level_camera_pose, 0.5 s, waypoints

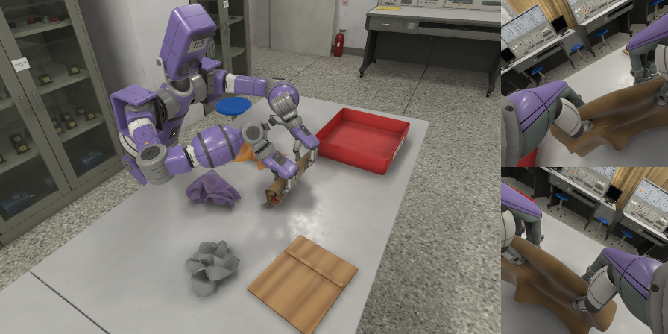R 93 662 810, 8 99 12, 85 0 -53, 19, tips 16 14 124, 21 49 125, 2 47 125, -13 47 122. L 162 662 923, -7 99 -12, -85 0 53, 5, tips 17 -35 123, 22 -58 124, 8 -52 127, -13 -48 122. Base. Camera 1543, -2 59 81, 100 4 0
R523666452508599512585500447019t500500500i500500500m500500500r500500500 L541666481493599488415500553005t500500500i500500500m500500500r500500500 B500500500

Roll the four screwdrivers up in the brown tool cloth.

R535663446508599512585500447004t501531493i498482492m502493496r500501500 L552663474493599488415501553000t501477491i499510496m497512494r500499500
